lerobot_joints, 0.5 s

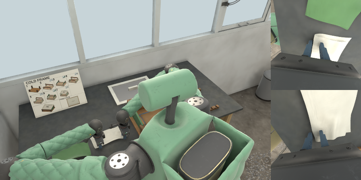R joints 77 40 -107 131 62 -80 23, 502 -79 13, 5 -2 -100, 96 -29 6, 25. L joints 77 42 -104 126 -116 76 -19, 554 94 13, 5 -2 -100, 95 -29 5, 25. Torso joints 704. Base. Camera -295 489 1235, 58 -51 -63, -67 -74 -3
{"right_j1.pos": 76.8, "right_j2.pos": 39.8, "right_j3.pos": -107.0, "right_j4.pos": 131.0, "right_j5.pos": 61.7, "right_j6.pos": -79.6, "right_j7.pos": 22.9, "right_grip.pos": 22, "left_j1.pos": 76.7, "left_j2.pos": 42.4, "left_j3.pos": -104.4, "left_j4.pos": 126.2, "left_j5.pos": -115.6, "left_j6.pos": 76.4, "left_j7.pos": -18.8, "left_grip.pos": 23, "t1.pos": 704.1, "forward.pos": 0.0, "left.pos": 0.0, "turn_left.pos": 0.0}

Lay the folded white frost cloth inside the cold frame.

{"right_j1.pos": 77.1, "right_j2.pos": 39.7, "right_j3.pos": -107.2, "right_j4.pos": 130.4, "right_j5.pos": 60.5, "right_j6.pos": -79.9, "right_j7.pos": 22.6, "right_grip.pos": 16, "left_j1.pos": 76.5, "left_j2.pos": 42.4, "left_j3.pos": -104.4, "left_j4.pos": 126.0, "left_j5.pos": -117.4, "left_j6.pos": 75.6, "left_j7.pos": -18.5, "left_grip.pos": 17, "t1.pos": 704.0, "forward.pos": 0.0, "left.pos": 0.0, "turn_left.pos": 0.0}
